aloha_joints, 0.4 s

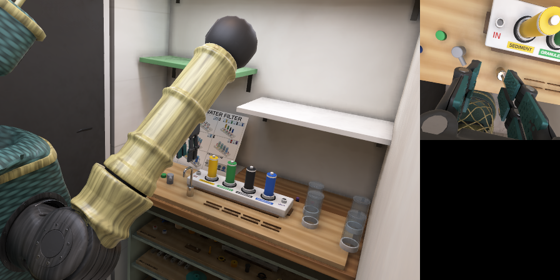R joints 140 16 34 98 -42 -58 52, 766 -84 995, 6 -2 -100, -16 -99 1, 38. Torso joints 522. Base. Camera -314 -626 1479, 87 36 -33, 41 -91 9
[2.451, 0.285, 0.601, 1.705, -0.733, -1.018, 0.916, 0.34, 0.522, 0.000, 0.000, 0.000]

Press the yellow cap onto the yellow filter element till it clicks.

[2.408, 0.143, 0.689, 1.681, -0.681, -1.000, 0.998, 0.34, 0.522, 0.000, 0.000, 0.000]
